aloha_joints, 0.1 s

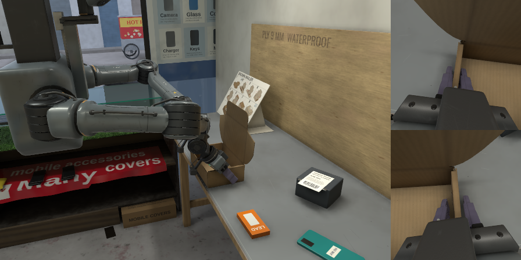R joints 89 23 -112 94 -59 -39 150, 604 -117 26, 60 -8 -79, 8 -98 17, 32. L joints 90 21 -112 95 -61 -42 158, 602 111 33, 64 10 -77, 1 -99 -13, 17. Torso joints 391. Base. Camera 207 -1049 637, 25 89 -37, 96 -28 -3
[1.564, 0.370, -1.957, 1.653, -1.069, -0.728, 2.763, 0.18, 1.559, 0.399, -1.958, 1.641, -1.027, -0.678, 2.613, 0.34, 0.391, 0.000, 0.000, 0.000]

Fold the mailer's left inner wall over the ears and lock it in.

[1.542, 0.329, -1.970, 1.610, -1.112, -0.738, 2.788, 0.16, 1.539, 0.393, -1.986, 1.639, -0.985, -0.735, 2.611, 0.34, 0.389, 0.000, 0.000, 0.000]
